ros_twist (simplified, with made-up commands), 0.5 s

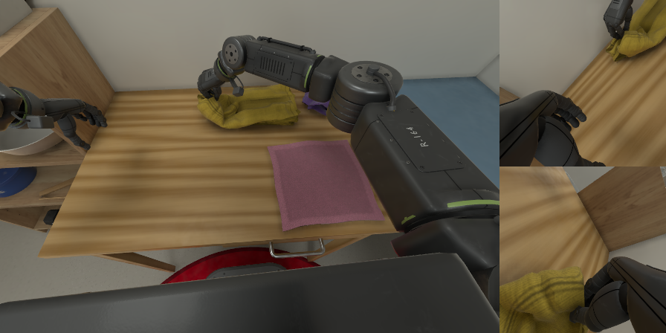R 656 63 854, 32 -1 -95, 9 100 2, 0, tips 11 29 105, 19 40 105, 2 42 107, -11 39 103, -23 40 92. L 460 322 930, 0 -1 -100, -98 20 0, 55, tips 13 -6 104, 18 -73 105, 3 -74 105, -10 -74 102, -23 -75 92. Base. Head -6 57. Camera 123 -5 1265, 54 -5 -84, -10 -100 0

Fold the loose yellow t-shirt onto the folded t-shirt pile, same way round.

right_twist: {linear: {x: 0.000, y: -0.030, z: 0.041}, angular: {x: 0.05, y: 0.00, z: 0.02}}
right_gripper: {position: 0.000}
right_thumb: {thumb_x: 0.000, thumb_y: 0.000, thumb_z: 0.000}
right_index: {index_x: 0.000, index_y: 0.000, index_z: 0.000}
right_middle: {middle_x: 0.000, middle_y: 0.000, middle_z: 0.000}
right_ring: {ring_x: 0.000, ring_y: 0.000, ring_z: 0.000}
right_little: {little_x: 0.000, little_y: 0.000, little_z: 0.000}
left_twist: {linear: {x: 0.000, y: 0.000, z: 0.000}, angular: {x: 0.00, y: 0.00, z: 0.00}}
left_gripper: {position: 0.056}
left_thumb: {thumb_x: 0.000, thumb_y: 0.000, thumb_z: 0.000}
left_index: {index_x: 0.000, index_y: 0.000, index_z: 0.000}
left_middle: {middle_x: 0.000, middle_y: 0.000, middle_z: 0.000}
left_ring: {ring_x: 0.000, ring_y: 0.000, ring_z: 0.000}
left_little: {little_x: 0.000, little_y: 0.000, little_z: 0.000}
cmd_vel: {linear: {x: 0.000, y: 0.000}, angular: {z: 0.000}}
head: {pan: 0.00, tilt: 0.00}
